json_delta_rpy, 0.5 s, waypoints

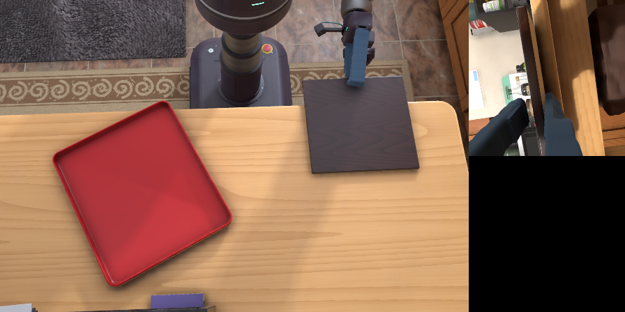R 371 254 -2, 99 -16 0, 0 -1 -100, 26. Camera 854 -54 986, -31 1 -95, 4 100 0

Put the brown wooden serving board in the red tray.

{"arm": {"position": {"x": 3.5, "y": -0.5, "z": 2.3}, "rotation": {"roll": 0.0, "pitch": -0.1, "yaw": 0.1}, "grip": 0.00}}
